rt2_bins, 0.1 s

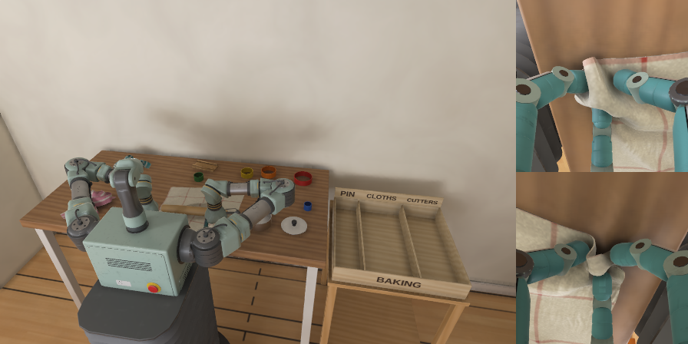R 335 -150 864, 0 0 -100, -93 36 0, 21, tips 0 -21 144, 15 8 143, -16 10 143. L 331 154 863, 0 0 -100, 90 44 0, 21, tips 0 20 144, 15 -8 143, -16 -9 144. Base. Camera -666 -520 1880, 82 15 -55, 17 -99 -2

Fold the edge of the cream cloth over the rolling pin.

0 129 128 128 128 128 128 215 128 127 129 129 128 129 127 129 129 129 128 128 128 128 128 211 128 128 128 128 128 128 128 128 128 128 128 128
